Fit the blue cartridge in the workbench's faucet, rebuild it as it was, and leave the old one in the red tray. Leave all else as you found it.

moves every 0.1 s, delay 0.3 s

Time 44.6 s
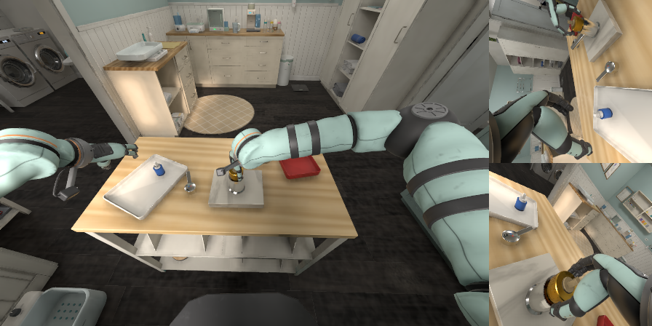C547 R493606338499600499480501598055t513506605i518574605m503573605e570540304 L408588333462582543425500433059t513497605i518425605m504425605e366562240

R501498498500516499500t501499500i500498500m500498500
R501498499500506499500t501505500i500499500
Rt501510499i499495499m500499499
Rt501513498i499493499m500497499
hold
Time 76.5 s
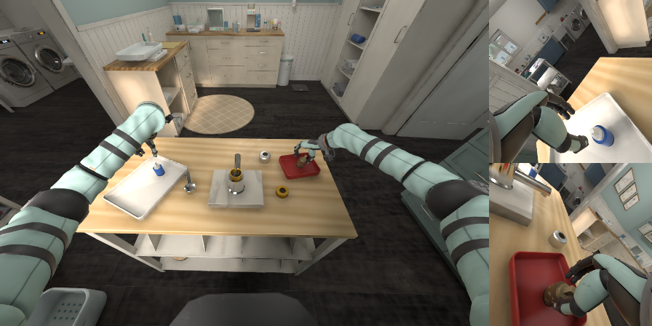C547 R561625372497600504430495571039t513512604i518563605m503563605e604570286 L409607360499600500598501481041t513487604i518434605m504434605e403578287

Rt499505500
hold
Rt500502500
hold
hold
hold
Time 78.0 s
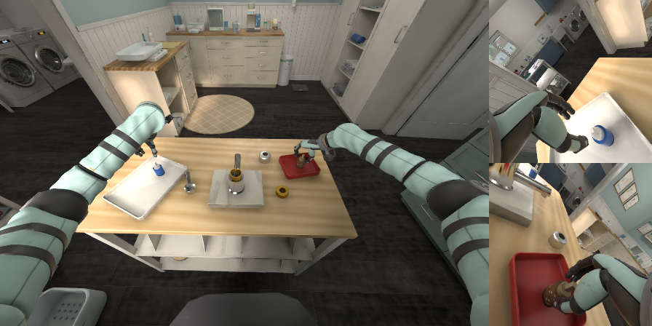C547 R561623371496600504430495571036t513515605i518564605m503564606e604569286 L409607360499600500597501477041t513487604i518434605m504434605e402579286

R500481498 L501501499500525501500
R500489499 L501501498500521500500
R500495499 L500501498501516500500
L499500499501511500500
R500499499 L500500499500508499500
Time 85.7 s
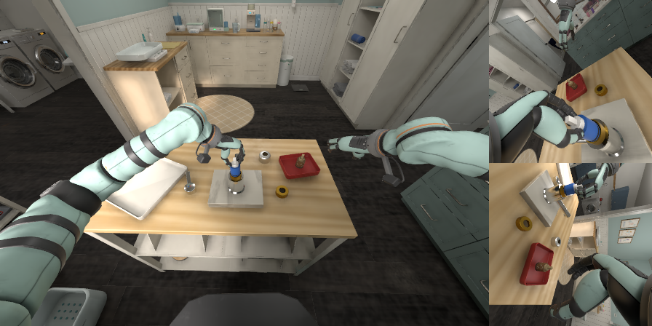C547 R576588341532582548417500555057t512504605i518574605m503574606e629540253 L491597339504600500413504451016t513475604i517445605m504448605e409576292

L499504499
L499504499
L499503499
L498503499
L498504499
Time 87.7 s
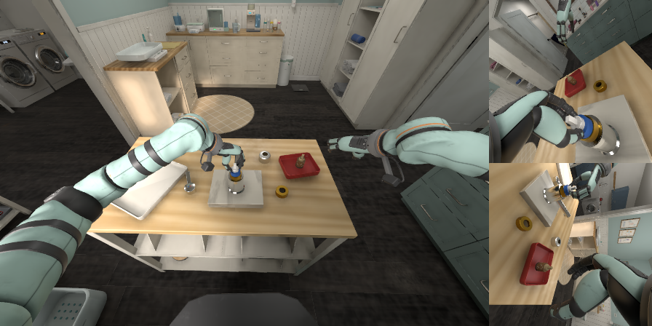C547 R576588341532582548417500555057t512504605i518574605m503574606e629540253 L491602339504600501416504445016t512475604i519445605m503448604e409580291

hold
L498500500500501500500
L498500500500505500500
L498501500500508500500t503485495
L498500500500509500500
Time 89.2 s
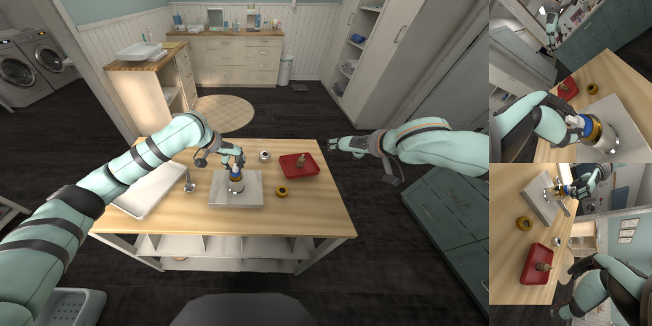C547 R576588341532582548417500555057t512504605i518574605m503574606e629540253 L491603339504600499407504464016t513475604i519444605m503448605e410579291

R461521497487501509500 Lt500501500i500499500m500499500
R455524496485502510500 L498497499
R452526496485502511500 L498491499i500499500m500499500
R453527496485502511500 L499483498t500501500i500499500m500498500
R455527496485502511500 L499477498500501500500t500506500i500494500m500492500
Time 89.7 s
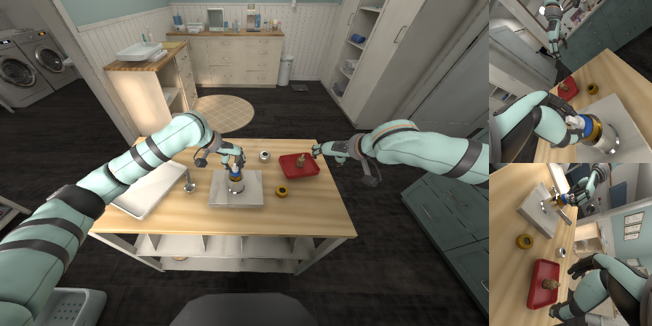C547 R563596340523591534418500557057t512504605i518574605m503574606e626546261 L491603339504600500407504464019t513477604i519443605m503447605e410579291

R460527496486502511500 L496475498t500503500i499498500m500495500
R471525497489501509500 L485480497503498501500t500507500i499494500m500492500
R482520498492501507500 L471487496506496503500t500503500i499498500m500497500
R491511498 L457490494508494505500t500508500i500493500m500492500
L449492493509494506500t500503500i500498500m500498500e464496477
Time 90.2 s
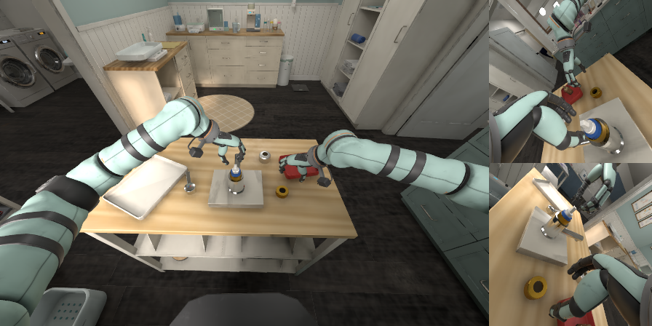C547 R540611338506600507420500560057t512504605i518574605m503574606e616559278 L490594339504600500407504464027t513480604i519439605m503442605e409574293

L446494493509493506500t500507500i500493500m500493500
L446496493509493507500t500502500i500498500m500498500
L446497494509493508500t500507500i500494500m500493500
L445498494509493508500t500503500i500499500m500498500
L445498494509493508500t500505500i500496500m500495500e471494462
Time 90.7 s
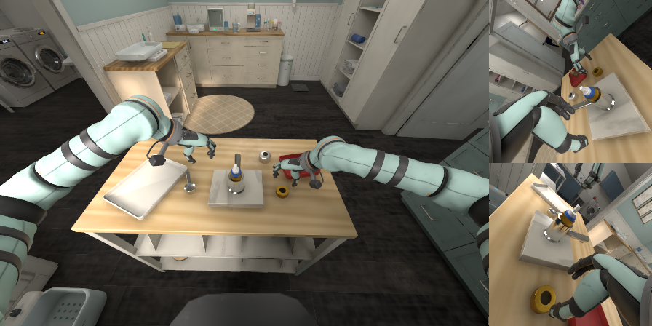C547 R535617337500600500421500561057t512504605i518574605m503574606e613564280 L464589337493598517412502453043t513488604i518432606m503433605e391570282

L445499493509493508500t500502500i500499500m500498500e475494461
L445499494509493508500t500504500i500497500m500496500
L446498494509493508500
L450499494509493507500t500503500i500497500m500497500
L455499495508494507500t500502500e488489465
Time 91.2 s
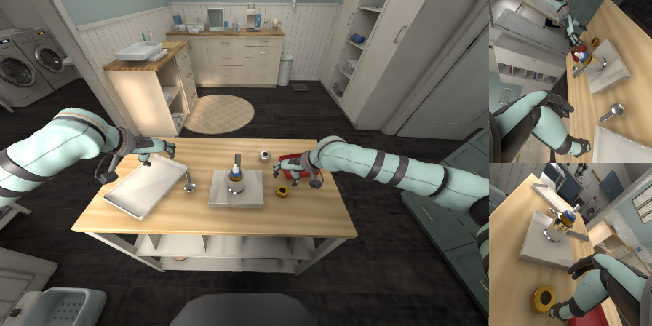C547 R535617337500600500421500561057t512504605i518574605m503574606e613564280 L433588334476592532418499442053t513493604i518428606m503428605e374565261

L466498496506495505500e493494475
L479499497504497504500
L490499498
L497499499500499501500
L500498499
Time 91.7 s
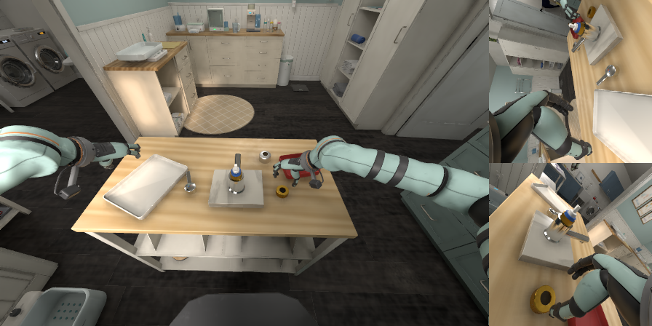C547 R535617337500600500421500561057t512504605i518574605m503574606e613564280 L410587332464584541425500434059t513496604i518425606m503425605e366558241

hold
hold
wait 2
R501499499 L502499499
R502499499
hold
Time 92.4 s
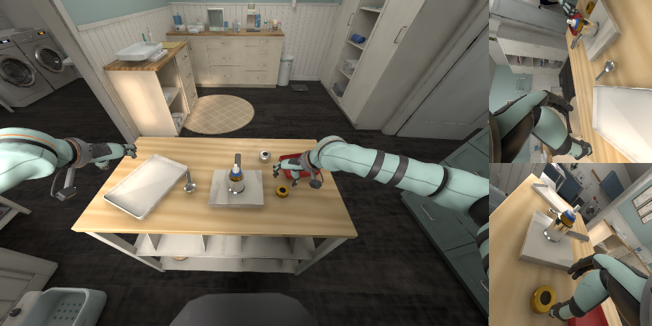C547 R535617337500600500421500561057t512504605i518574605m503574606e613564280 L407588332461582542426499433059t513496604i518425606m503425605e365557239

L501498498
hold
hold
R501511498
R502523497
R502526497
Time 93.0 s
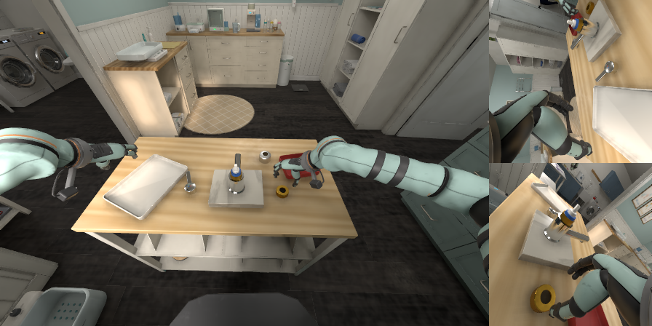C547 R536617337500600500421500561057t512504605i518574605m503574606e613564280 L408588332461582542426499433059t513496604i518425606m503425605e365558239

R501525498t500502500i500498500m500497500
R500523499t500504500i500495500m500495500
R500520499t500504500m500495500
R501512499t500504500i500495500m500495500
Rt500504500i500495500m500496500
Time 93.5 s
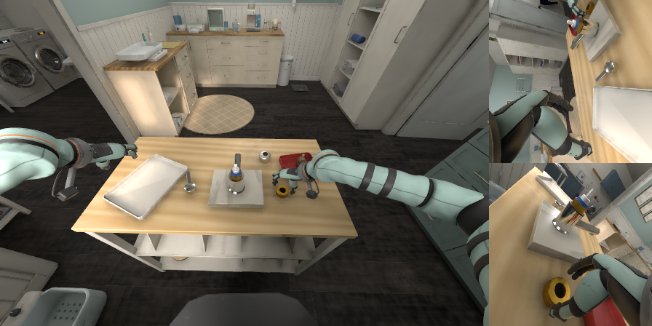C547 R536630337500600500421500561055t513505605i518573605m504573606e612571279 L408588332461582542426499433059t513496604i518425606m503425605e365558239

Rt500504500
Rt500501500i500499500
Rt500506499i500496499m500498499
Rt501511499i499493499m500496499
Rt501513498i499492499m500496499
Rt501514498i500490499m500494499
Rt501514498i500490499
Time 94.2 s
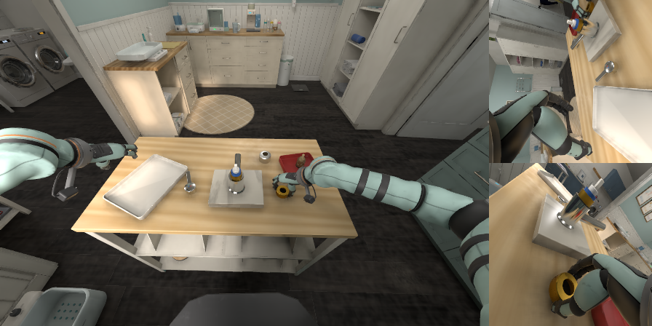C547 R536634337500600500421500561044t513510605i518567605m504566606e611574278 L408588332461582542426499433059t513496604i518425606m503425605e366558239

Rm500494499
hold
hold
R500491499
R500483499500499500500
R498476499500493500500
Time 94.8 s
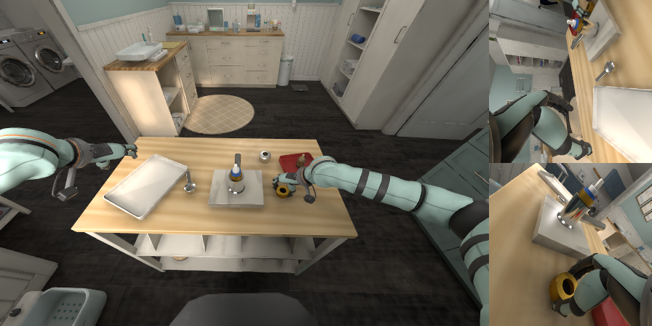C547 R536634337500600500421500561041t513511604i518566605m503565605e611574278 L408588332461582542426499433059t513496604i518425606m503425605e365558239

R496469499500486500500
R495459500500480500500
R493449500499474500500
R486444499499468501500
R479445500500464501500
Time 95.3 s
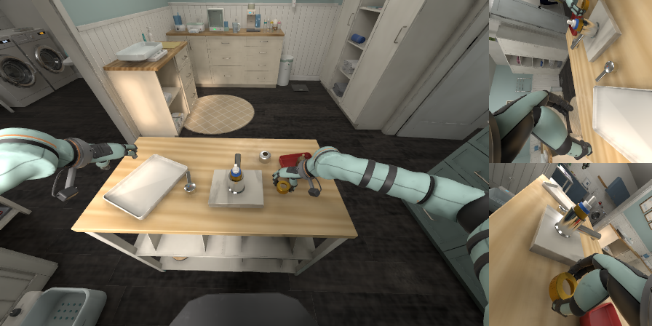C547 R535625337500600501414500552041t513511604i518566605m503565605e612568280 L408588332461582542426499433059t513496604i518425606m503425605e365558239

R467454501500462500500
R455466501499462500500
R446480502499464500500
R443491502500467500500t500514498
R448496500501471500500
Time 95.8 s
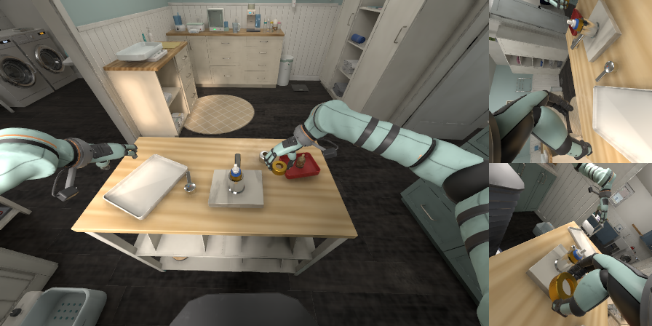C547 R525598337500600501400500493041t513511604i518566605m503565605e601558292 L408588332461582542426499433059t513496604i518425606m503425605e365558240

R458498499501477500500
R471498499501484500500
R483498499501491500500
R492498499501496500500
hold
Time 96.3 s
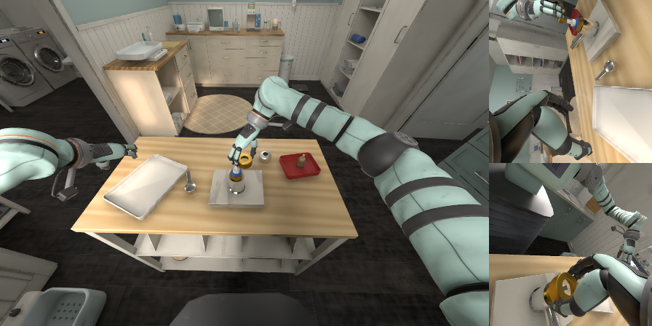C547 R499593338500600499419499441041t513511604i518566605m503565605e566555305 L408588332461582542426499433059t513496604i518425606m503425605e366557239

hold
hold
hold
hold
L501498499
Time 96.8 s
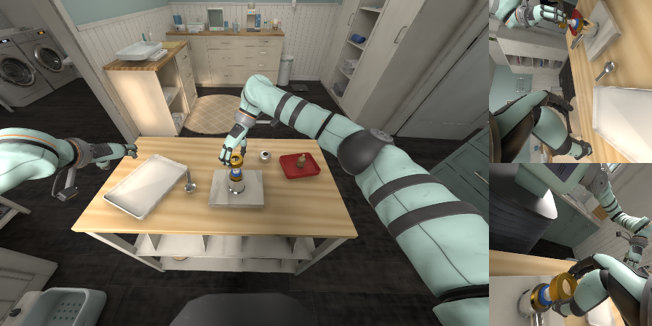C547 R492593338500600500427500431041t513511604i518566605m503565605e559555305 L408588332461582542426499433059t513496604i518425606m503425605e366557239

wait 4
R501506498
R502514497
R502517498
R501517499
R501516498
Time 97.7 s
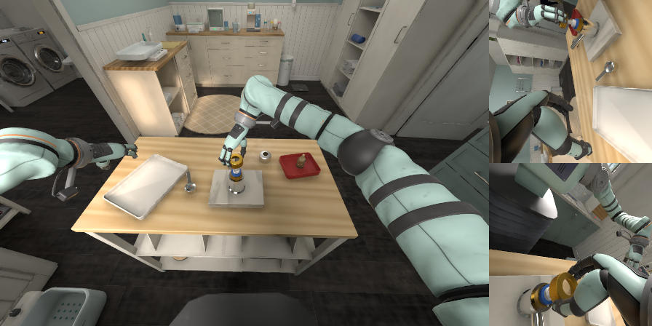C547 R492594338500600500427500432041t513511604i518566605m503565605e559555305 L408588332461582542426499433059t513496604i518425606m503425605e366557239

R501513498
R501509498
R502505499
hold
hold
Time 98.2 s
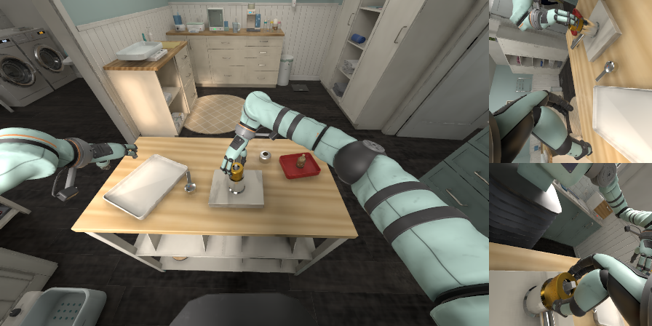C547 R492604338500600500427500432041t513511604i518566605m503565605e559561304 L408588332461582542426499433059t513496604i518425606m503425605e366557239

hold
R501500499500523500500e524501499
R502500499500546500500t499513498m501495499
R503500499500554501500
R502500499501555501500
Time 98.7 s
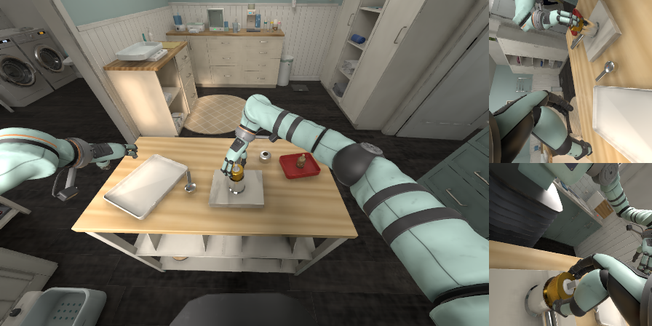C547 R493605338500600500427500432041t512512604i518566605m503565605e559562305 L408588332461582542426499433059t513496604i518425606m503425605e366558240

R502500499500555500500t502513499i499491499
R502500499500554501500
R502500499500554501500
R502500498500555501500
R501501498500555500500
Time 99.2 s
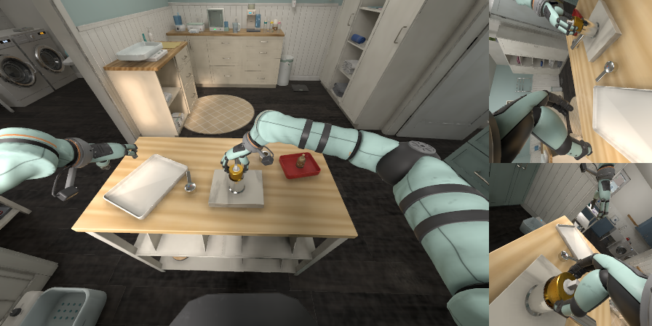C547 R492605338501600500402501522041t510512604i518566605m504566605e580558302 L408588332461582542426499433059t513496604i518425606m503425605e366558240

R501501498501555500500t503512499
R501500498501555500500
R501500498500555499500
R501501498500555499500
R501501498501553499500t502509499i499493499m500496499
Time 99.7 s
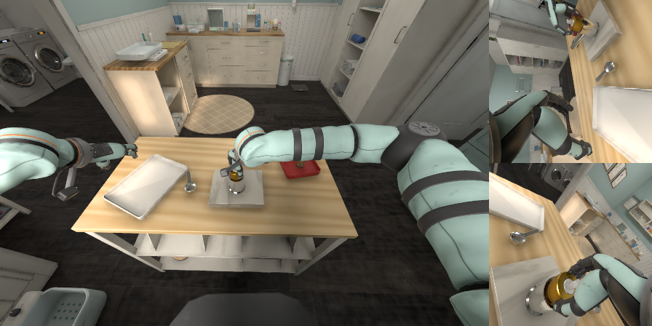C547 R492605338500600500470500595041t511512605i518566605m504566605e573549304 L408588332461582542426499433059t513496604i518425606m503425605e366558240

R501500498501543499500t500503500i500498500m500499500
R500500498500531499500t499500500i500501500m500501500e466486494
R501500499500513499500t500499500i500501500m500501500
R501499499500495500500t500498500i500502500m500502500
R501499498500473500500t501498500i500502500m500502500
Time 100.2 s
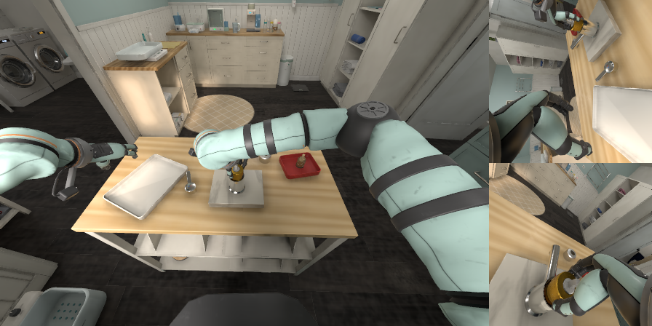C547 R493606338500600500561500579042t512511605i518567605m504566605e549540305 L408588332461582542426499433059t513496604i518425606m503425605e366558240

R502499499500455500500t500495500i500505500m500506500
R502498499500447500500t501496500m500505500
R502498499500446501500m500503500
R501499499500446501500e548520495
R501499499500445501500
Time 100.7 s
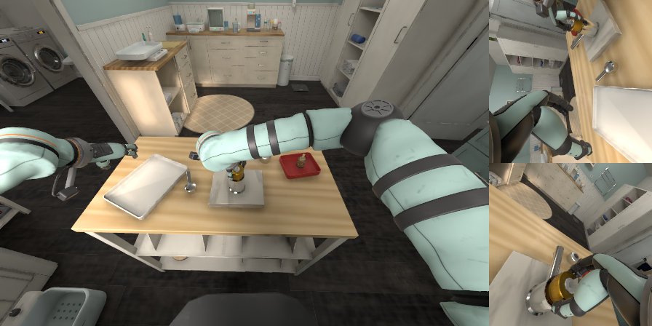C547 R493606338501600500539500592049t512508605i518571605m504570605e555542305 L408588332461582542426499433059t513496604i518425606m503425605e366557239

R501498499500445501500
R502499500500446501500
R502499500500446501500
R501498500500448502500
R501498501499448502500
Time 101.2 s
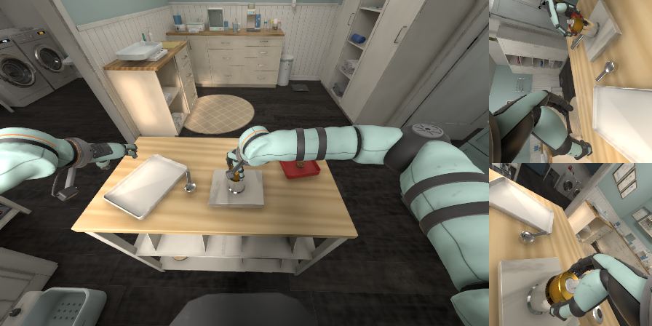C547 R492606338502600500439501580055t513506605i518573605m504573605e579551303 L408588332461582542426499433059t513496604i518425606m503425605e366557239

R500498500499446501500t500502500i500498500m500498500
R499498499499445501500t500505500i500493500m500495500
R499498498499447501500i500495500
R500498498499460501500t500504500i500495500m500495500
R501498498500477500500t500504500i499500500m500495500
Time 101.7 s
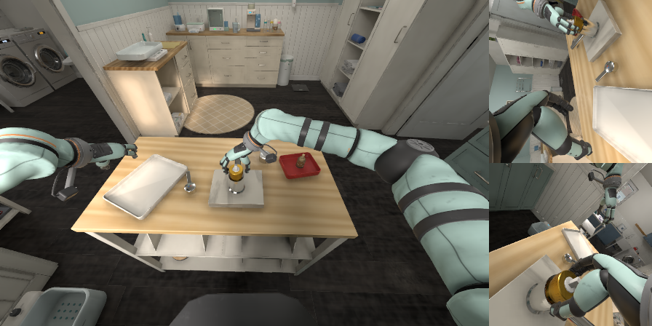C547 R493606338501600501400501500055t513506605i518573605m504573605e576559303 L408588332461582542426499433059t513496604i518425606m503425605e366557239

R501498498500508499500t500504500
R501498498500538499500t500503500i500497500m500499500
R502498498500552500500t501508499i500494499m500499499e545494494
R502498498500555500500t502512498i500492499m500497499
R501498498500554501500
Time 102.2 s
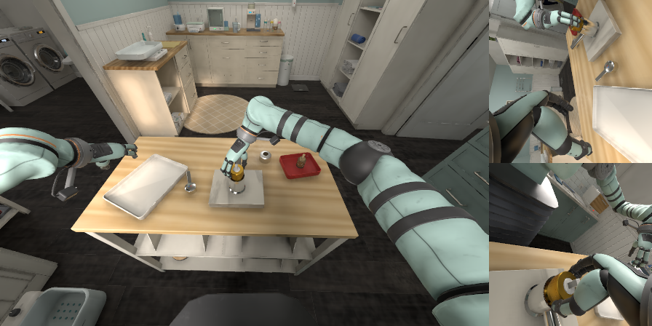C547 R493606338500600500418500442044t513511605i518569605m504566605e564561304 L408588332461582542426499433059t513496604i518425606m503425605e366557239

R501498498500553501500t502510499m500495499
R500498498500552501500
R500498498500552501500
R500498498500553501500t503510499
R500498498501555501500
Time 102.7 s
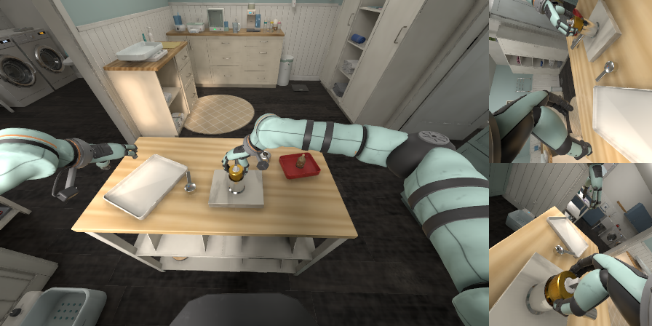C547 R493606338502600500408501538042t512513604i518568605m504567605e581552302 L408588332461582542426499433059t513496604i518425606m503425605e366558239

R500498498501555500500
R500498499501555500500
R500498499501555500500
R500498499501555499500t502510499
R500498499501547499500t501504500i500497500m500499500
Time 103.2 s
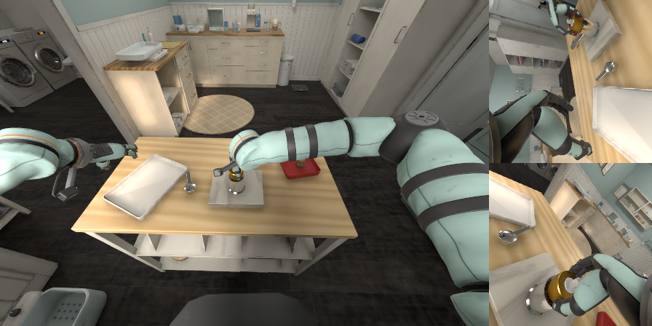C547 R493606338500600499474501596042t512512604i518567605m504567605e569544305 L408588332461582542426499433059t513496604i518425606m503425605e366558239

R500498499501536499500t500499500i500501500m500501500
R501497499500519499500m500501500
R501497499500501500500t501499500i500502500m500502500
R501498499500480500500t501498500i500502500m500502500
R502499499500459500500t500496500i500504500m500504500
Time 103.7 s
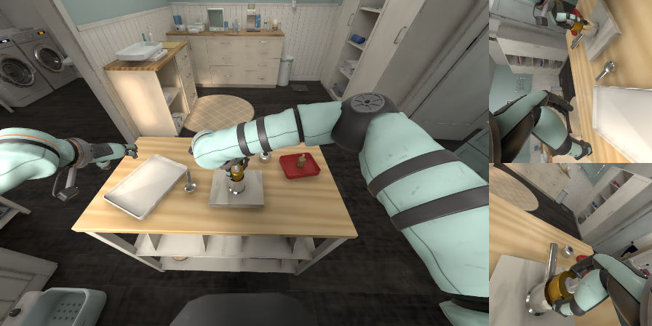C547 R493606338500600500567500574044t512511605i518568605m504567605e545536304 L408588332461582542426499433059t513496604i518425606m503425605e366558240

R502499498500448500500t500495500m500504500
R502499499501446501500
R501499499500446501500t500498500
R501499499500445501500
R501499499500445501500
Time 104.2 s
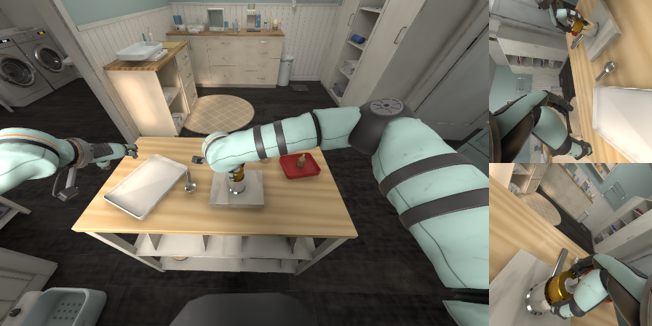C547 R493606338501600499524500597052t513507605i518572605m504572605e559541305 L408588332461582542426499433059t513496604i518425606m503425605e366558240

R501499499500445501500
R502498500500447501500
R502498501500448502500
R501498501499448501500
R500498500499447501500i500499500m500499500
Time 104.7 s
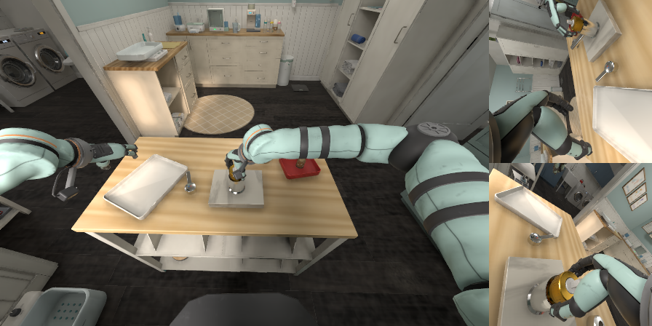C547 R492606338502600500436501577055t513505605i518573605m504573605e580550303 L408588332461582542426499433059t513496604i518425606m503425605e366558239

R499498499499446502500t500505500i500495500m500495500
R499498499499445501500
R500498498499454501500i500495500m500495500
R500498497499470500500t500504500i499500500m500495500
R501498498500484499500t500504500i500501500
